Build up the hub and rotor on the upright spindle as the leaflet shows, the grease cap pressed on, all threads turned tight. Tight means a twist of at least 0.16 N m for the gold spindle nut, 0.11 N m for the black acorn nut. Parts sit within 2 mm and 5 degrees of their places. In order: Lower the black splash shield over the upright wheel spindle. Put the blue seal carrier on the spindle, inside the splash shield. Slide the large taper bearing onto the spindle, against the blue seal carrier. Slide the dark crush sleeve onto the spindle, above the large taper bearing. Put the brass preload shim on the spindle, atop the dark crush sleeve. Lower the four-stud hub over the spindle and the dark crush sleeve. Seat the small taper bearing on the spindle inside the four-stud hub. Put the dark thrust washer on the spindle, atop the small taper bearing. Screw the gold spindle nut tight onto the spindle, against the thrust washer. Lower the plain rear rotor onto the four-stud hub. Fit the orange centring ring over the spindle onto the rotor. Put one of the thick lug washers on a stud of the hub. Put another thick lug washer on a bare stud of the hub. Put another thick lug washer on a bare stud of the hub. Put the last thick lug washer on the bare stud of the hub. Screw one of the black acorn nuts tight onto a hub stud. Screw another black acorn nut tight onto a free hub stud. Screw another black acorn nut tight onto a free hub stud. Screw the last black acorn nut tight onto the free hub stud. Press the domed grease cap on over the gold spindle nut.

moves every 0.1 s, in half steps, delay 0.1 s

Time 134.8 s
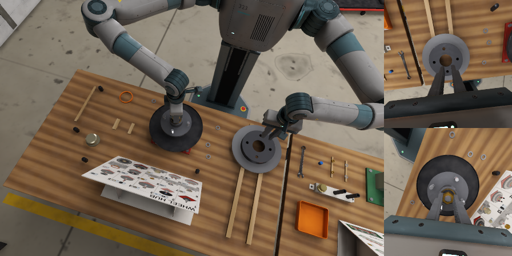C567 R494722354499600499486499401029e430639407 L591714330500600500404500529020e676655332

hold
hold
hold
hold
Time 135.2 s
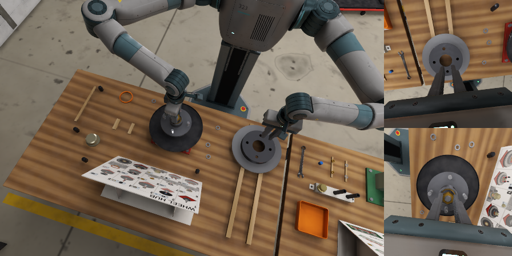C567 R494722354499600499468499405029e430639407 L591714330500600500404500529020e676655332

R501500502500500500513
hold
R501498502
hold
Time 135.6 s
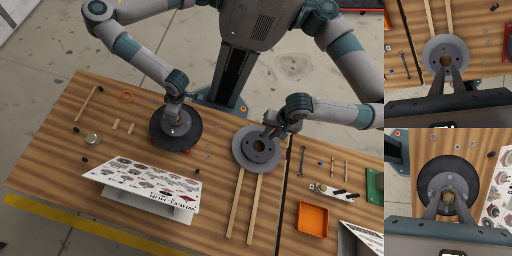C567 R494722354499600500467499405042e430639406 L591714330500600500404500529020e676655332

R501496502500492500500
R501498502500456500500
R501498502500412500500e503496497
R501498502500378500500
R501498502500360500500
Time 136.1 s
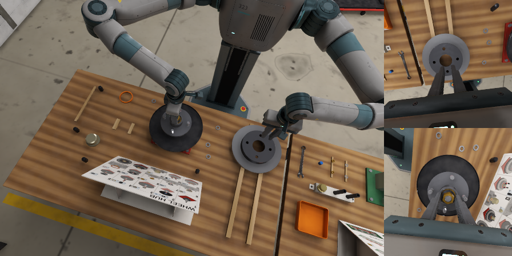C567 R494722354499600500485500401042e430639407 L591714330500600500404500529020e676655332

R501498502500354500500
R501498502500350500500e501502498
R501498502500350500500
R501498502500350500500
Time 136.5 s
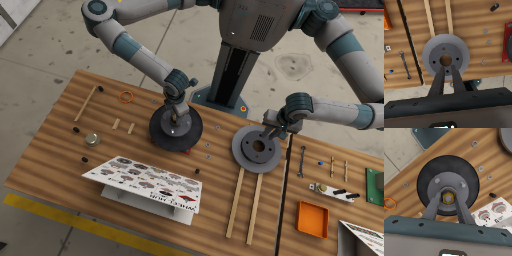C567 R494722354500600500566500425042e430639407 L591713330500600500404500529020e676655332

R501500502500350500500e501500498
R501498502500350500500
R501498502499350498500
R501498504499350498500e500502500
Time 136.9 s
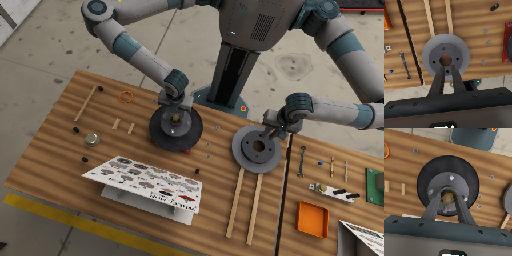C567 R494722354500600500599500485042e430639407 L591714330500600500404500529020e676655332

R501498504500352500500
R501498502498352501500
R501498502500350500500e505498494
R501498502500350500500
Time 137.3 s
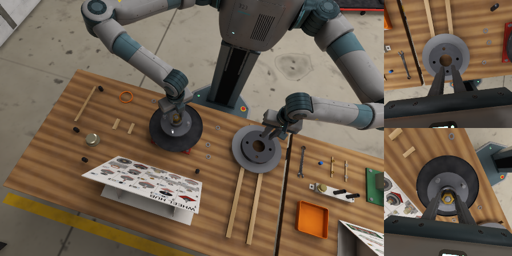C567 R495722354501600500573500569042e430639407 L591714330500600500404500529020e676655332

R501498502500350500500
R501498502500350500500
R501500504500350500500e503504495
R501498502500350500500
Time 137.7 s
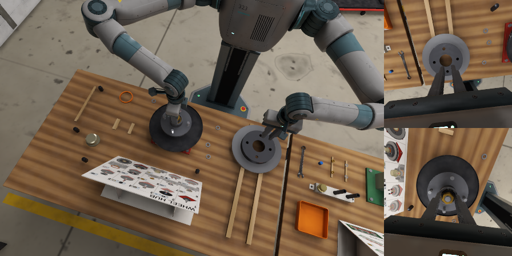C567 R495722354500600500511499599042e430639407 L591714330500600500404500529020e676656332

R501498502500350500500
R501498502500350500500e505498494
R501498502500352500500
R501498502500352500500
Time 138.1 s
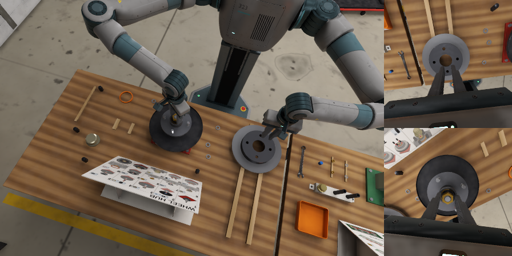C567 R494722354500600501436500577042e430639406 L591714330500600500404500529020e676655332

R501498502500350500500e505498494
R501498502500358500500
R501498502500394500500
hold
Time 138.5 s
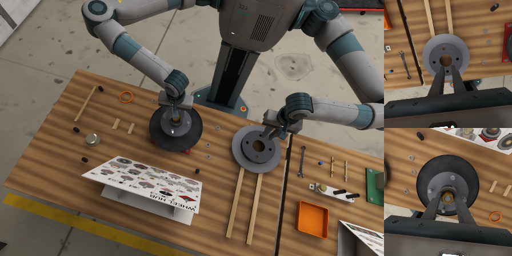C567 R494722354500600501400500499042e430639406 L591713330500600500404500529020e676656332

hold
R501498502500490500460
R501498502500498500460
R501498502500500500471
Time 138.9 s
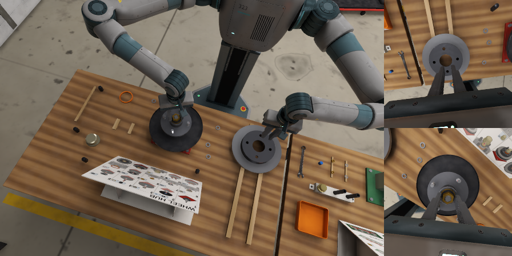C567 R495722354500600501402500481029e430639406 L591714330500600500404500529020e676656332

hold
R501498502500508500500
R501498502500544500500
R501498502500588500500
R501500502500622500500e501502498
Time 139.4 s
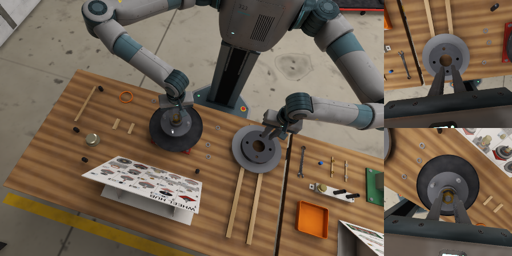C567 R495722354500600501401500486029e430639406 L591714330500600500404500529020e676656332

R501500502500640500500
R501500502500646500500
R501500502500648500500e503496497
R501500502500650500500
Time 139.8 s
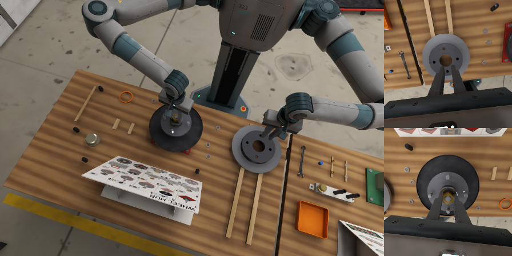C567 R495722354500600501420500560029e430639406 L591714330500600500404500529020e676655332

R501500502500650500500
R501500502500650500500
R501500504500650500500
R501500504500650500500e503498497
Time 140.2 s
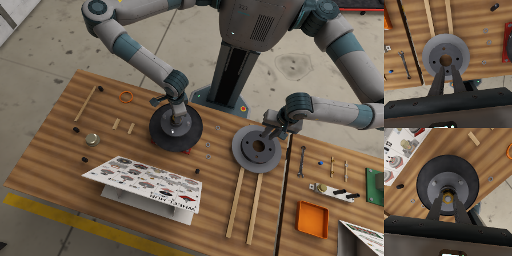C567 R495722354501600500488500599029e430639407 L591714330500600500404500529020e676656332

R501500504500650500500
R501500504500650500500
R501500504500650500500
R501500504500650500500e501500498
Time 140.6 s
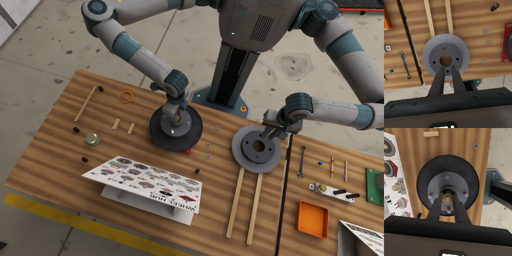C567 R495722353501600500556500583029e430639407 L591714330500600500404500529020e676656332

R501500504500650500500
R501500504500650500500
R501500504500650500500
R501500504500650500500e503500495
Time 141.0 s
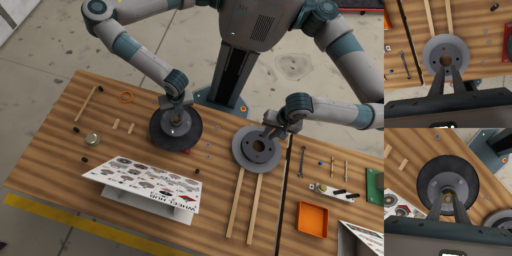C567 R495722353500600499598500517029e430639407 L591714330500600500404500529020e676656332

R501500504500650500500
R501500504500650500500
R501500504500648500500e501498498
R501500504500648500500
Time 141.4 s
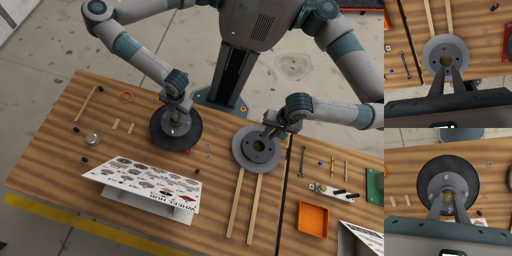C567 R494722353500600499581500441029e430639407 L591714330500600500404500529020e676655332

R501500504500650500500
R501500504500650500500
R501498504500642500500e503502495
R501498504500606500500
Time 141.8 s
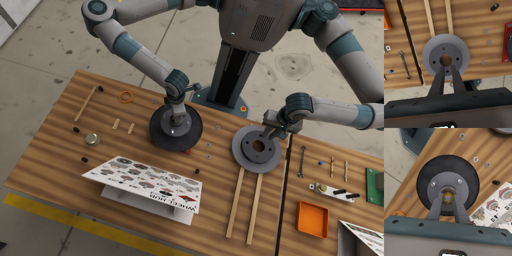C567 R494722354499600500514500401029e430639406 L591714330500600500404500529020e676656332

hold
hold
hold
hold
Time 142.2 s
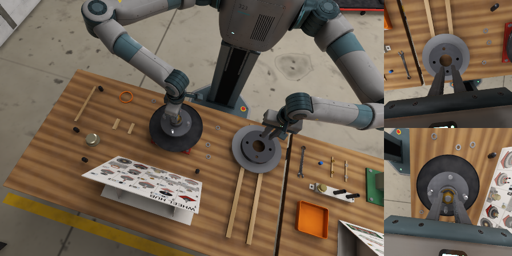C567 R494722354499600500469500405029e430638406 L591714330500600500404500529020e676655332

hold
R501498502500500500513
hold
R501498502
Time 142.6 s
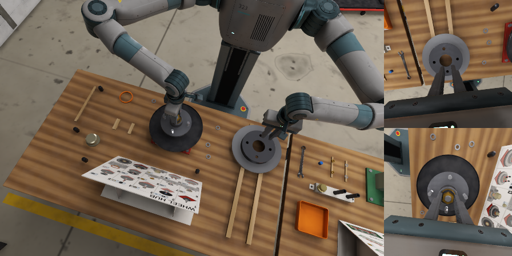C567 R494722354499600500467500405042e430639406 L591714330500600500404500529020e676655332

hold
R501498502500492500500
R501498502500454500500
R501498502500412500500
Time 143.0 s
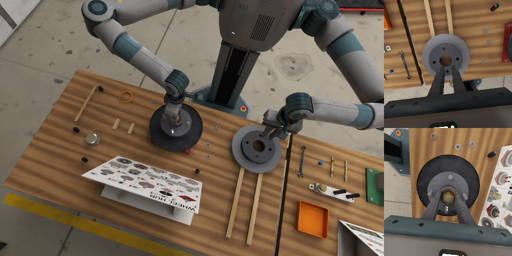C567 R494722354499600500473500404042e430639406 L591714330500600500404500529020e676655332

R501498502500378500500e500498500
R501498502500360500500
R501498502500354500500
R502498501500352500500e498500501
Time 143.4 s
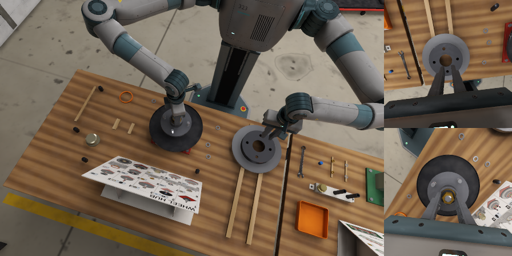C567 R494722354499600500540500409042e430639406 L591714330500600500404500529020e676656332

R501500502499350498500
R501498502499350498500
R501500502500350500500e498502501
R501498502500350500500
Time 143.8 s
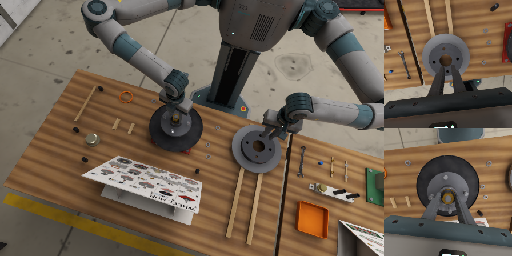C567 R494723354500600500594499466042e430639407 L591714330500600500404500529020e676656332

R501498502498350501500
R501498504500350500500e501500498
R501498504500352500500
R501498502500352500500
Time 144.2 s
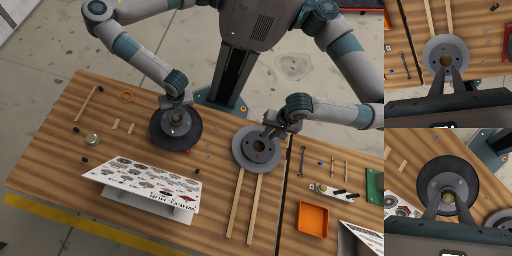C567 R495723354500600500594500535042e430639407 L591714330500600500404500529020e676656332

R501498502500350500500e501498498
R501498502500350500500
R501498502500350500500
R501498504500350500500
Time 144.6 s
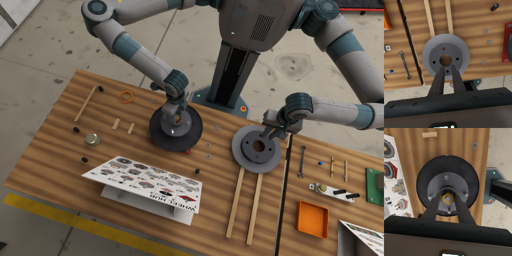C567 R494722354500600500540500592042e430639407 L591714330500600500404500529020e676656332

R501498504500350500500e505498494
R501498502500350500500
R501498502500350500500
R501500502500350500500
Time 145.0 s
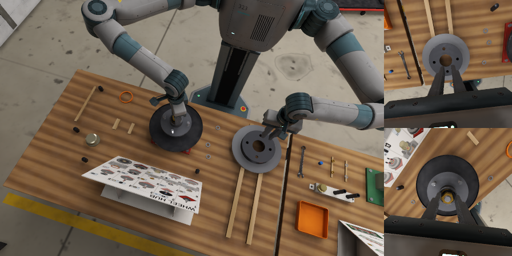C567 R495722354500600500461500592042e430639407 L591714330500600500404500529020e676656332

R501500502500350500500e505500494
R501498502500352500500
R501498502500352500500
R501498502500358500500
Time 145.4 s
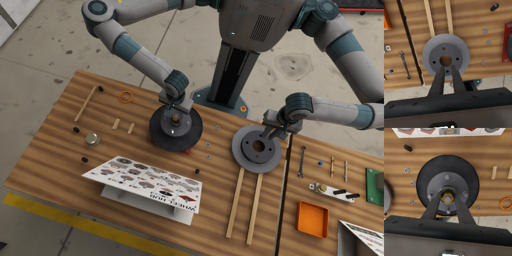C567 R495723354500600500407500536042e430639406 L591714330500600500404500529020e676656332

R501498502500394500500
hold
hold
R501498502500492500460
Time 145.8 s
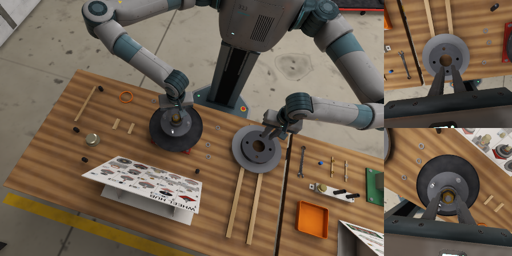C567 R494723354500600500402500482042e430640406 L591714330500600500404500529020e676656332

R501498502500498500460
R501498502500500500463
hold
R501498502500506500500
R501498502500544500500e505496494
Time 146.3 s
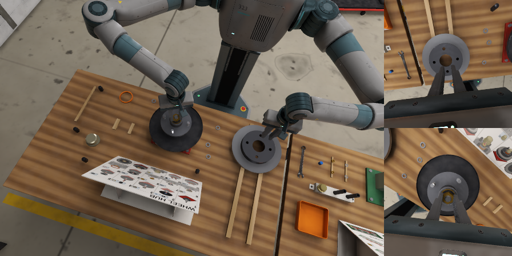C567 R494723354500600501402500481029e430640406 L591714330500600500404500529020e676656332

R501498502500588500500
R501498502500622500500
R501498502500640500500e501498498
R501498502500646500500
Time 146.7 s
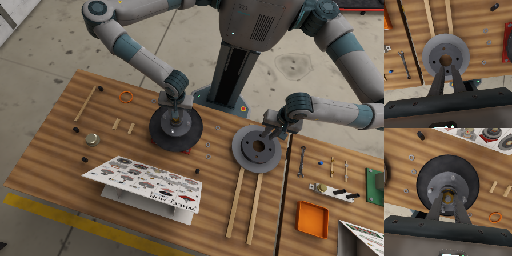C567 R495723354500600501406500534029e430639406 L591714330500600500404500529020e676656332

R501498502500648500500
R501498502500650500500e503498497
R501498502500650500500
R501498502500650500500
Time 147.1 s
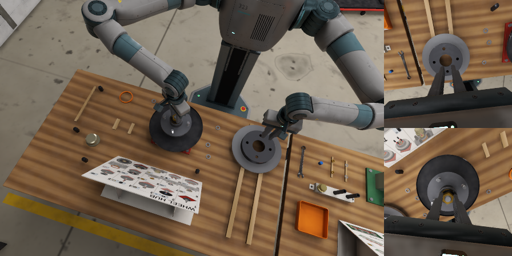C567 R495723354500600500459500591029e430639406 L591714330500600500404500529020e676656332

R501498504500650500500
R501498504500650500500e501504498
R501498504500650500500
R501498504500650500500e501500498
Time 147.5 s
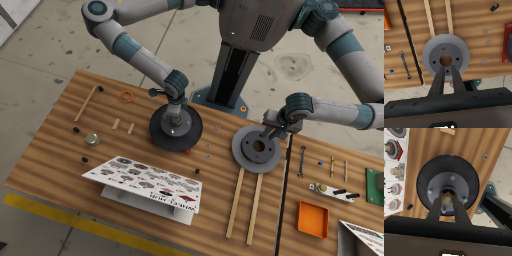C567 R495723353501600500538500593029e430639407 L591713330500600500404500529020e676655332

R501498504500650500500
R501498504500650500500e503496497
R501498504500650500500
R501498504500650500500
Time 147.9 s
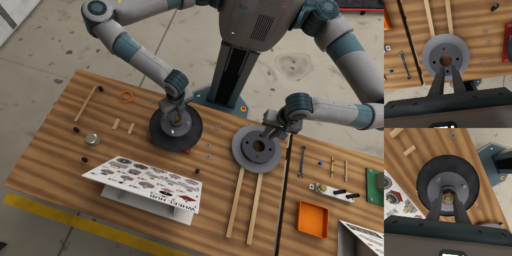C567 R495723353500600500589500546029e430639407 L591714330500600500404500529020e676655332

R501498504500650500500e501498498
R501498504500650500500
R501498504500650500500
R501498504500650500500
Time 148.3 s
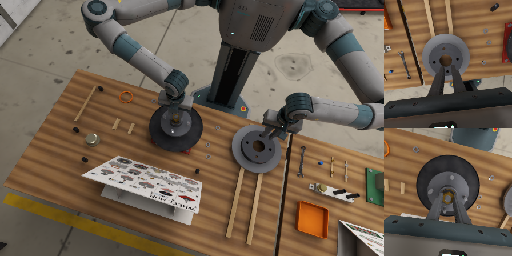C567 R494723353500600499595500468029e430639407 L591713330500600500404500529020e676656332

R501498504500650500500e503502495
R501498504500648500500
R501498504500648500500
R501498504500650500500e501498498
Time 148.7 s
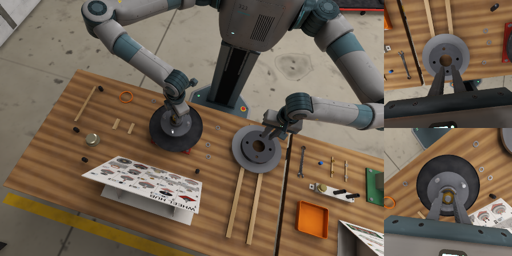C567 R494723353500600500533500406029e430639406 L591714330500600500404500529020e676655332

R501498504500642500500
R501498504500606500500
hold
hold
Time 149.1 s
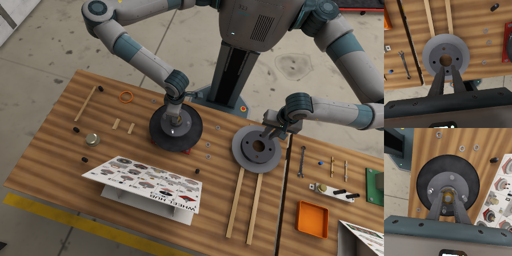C567 R494723354499600500472500404029e430639406 L591714330500600500404500529020e676656332

hold
hold
hold
R501498504500502500513
hold
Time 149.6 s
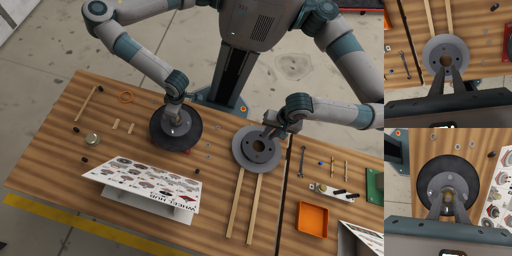C567 R494723354499600500468500405029e430639406 L591714330500600500404500529020e676656332

R501498502
hold
R500498500500492500500
R501498502500454500500
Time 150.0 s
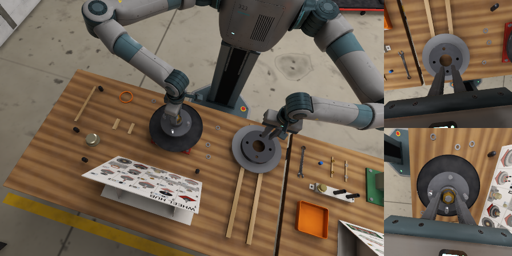C567 R494723354499600500467500406042e430639406 L591714330500600500404500529020e676656332

R501498502498412501500e503498497
R501498502498378501500
R501498502500360500500
R501498502500354500500
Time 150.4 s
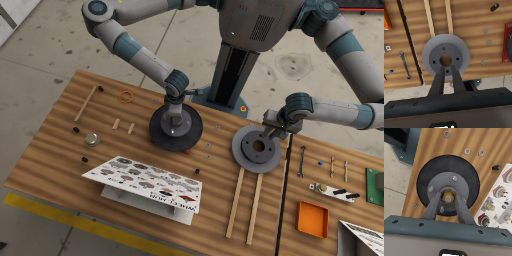C567 R494723354499600499512499401042e430639407 L591714330500600500404500529020e676656332

R501500502500352500500e498504501
R501498502500350500500
R501498502500350500500e503494497
R501498502500350500500
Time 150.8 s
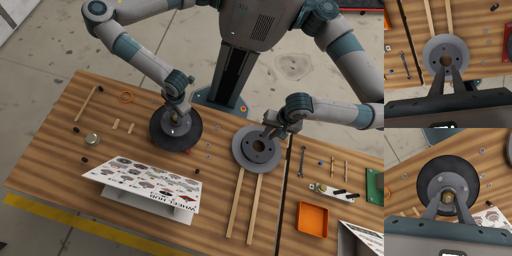C567 R494723354500600500579500439042e430639407 L591714330500600500404500529020e676655332

R502498501500350500500
R502498501500350500500
R501498504500350500500e501500498
R501498504500350500500
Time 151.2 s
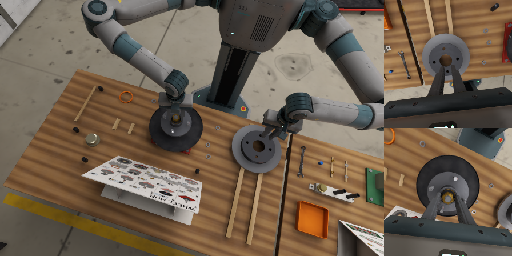C567 R495723354500600500599500515042e430639407 L591714330500600500404500529020e676656332

R501498504499350498500
R501500502500350500500
R501500502500352500500e501500498
R501498502500352500500
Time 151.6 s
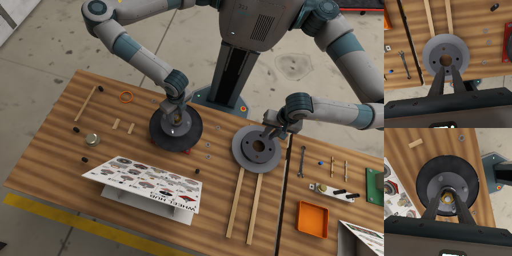C567 R495723354501600500565500576042e430639407 L591714330500600500404500529020e676656332

R501498502500350500500
R501498502500350500500
R501498502500350500500e503500495
R499498502500350500500
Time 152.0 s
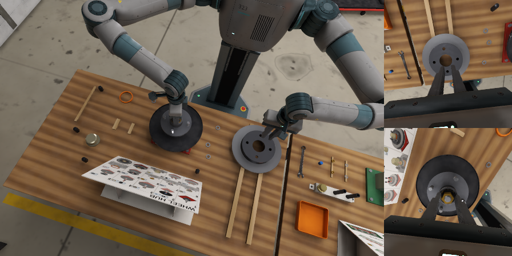C567 R495723354500600500491500600042e430639407 L591714330500600500404500529020e676656332

R501498502500350500500
R501498502500350500500e505498494
R501498502500350500500
R501498502500350500500
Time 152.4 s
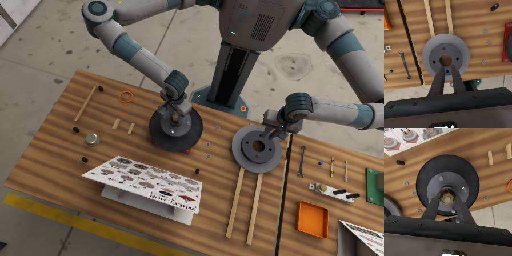C567 R495723354500600501416500554042e430639406 L591714330500600500404500529020e676656332

R501498502500358500500
R501498502500396500500
R501498502500440500500
hold
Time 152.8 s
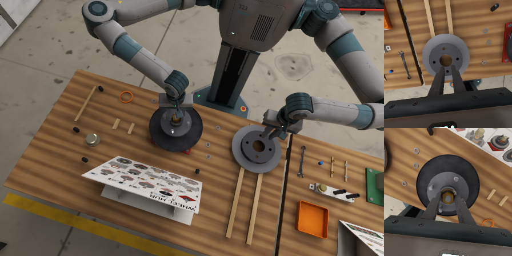C567 R495723354500600501401500488042e430640406 L591714330500600500404500529020e676656332

R501498502500490500460
R501498502500496500460
R501498502500500500463
hold
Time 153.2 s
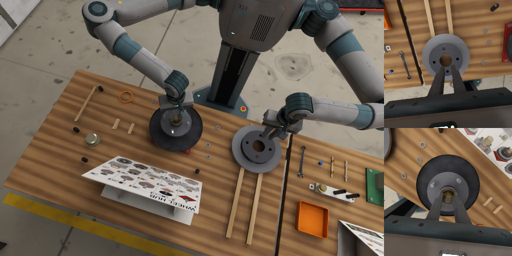C567 R495723354500600501402500481029e430640406 L591714330500600500404500529020e676656332

R501498504498508501500e503492497
R501498504498544501500
R501498504500588500500
R501498504500622500500
